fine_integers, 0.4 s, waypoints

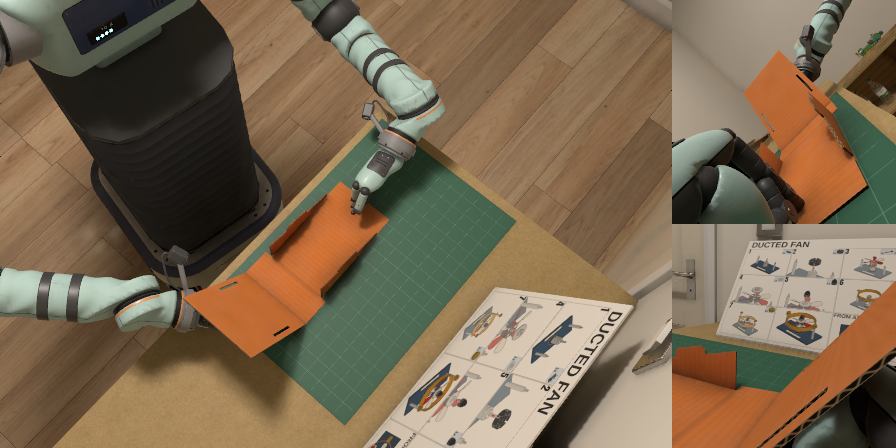R 564 -89 18, 3 73 -69, 95 20 25, 0, tips 18 37 68, 15 40 104, 6 37 62. L 520 134 9, 18 -47 -86, -32 80 -51, 0, tips 17 -37 67, 15 -39 104, 5 -36 63. Base. Camera 866 -196 1186, -27 23 -93, 61 79 1
56372,-8852,1770,-15012,-20478,-9061,0,1778,3659,6755,1467,3981,10449,559,3680,6226,52041,13351,930,-5542,28899,-7905,0,1750,-3706,6738,1454,-3947,10429,469,-3627,6260,0,0,0

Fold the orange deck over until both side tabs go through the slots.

56151,-7315,2064,-15052,-20468,-9053,0,1797,3707,6785,1445,4043,10468,509,3674,6246,52089,13271,123,-5533,28984,-7771,0,1769,-3783,6811,1463,-3605,10336,463,-3625,6277,-4,1,-2
